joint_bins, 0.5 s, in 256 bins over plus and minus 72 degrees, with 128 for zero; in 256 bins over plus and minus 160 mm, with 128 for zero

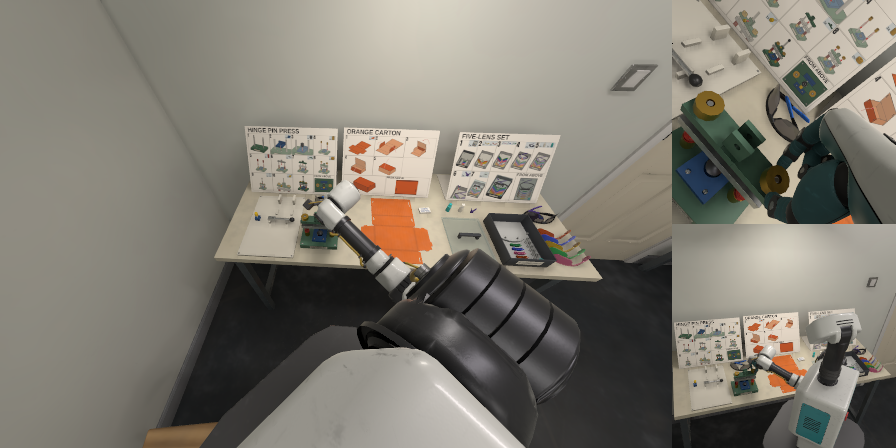R joints 6 24 100 6 -73 32, 468 -404 133, -1 0 -100, 89 -46 -1, 12, tips 14 27 124, 16 65 125, 6 43 73, -10 40 65, -21 39 59. Torso joints 454. Base. Head -41 51. Camera 47 -56 763, 47 -41 -78, -66 -75 0

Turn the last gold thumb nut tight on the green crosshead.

157 105 89 75 84 217 0 128 131 127 128 125 127 128 128 125 128 128 125 129 128 126 128 128 128 128 128 128
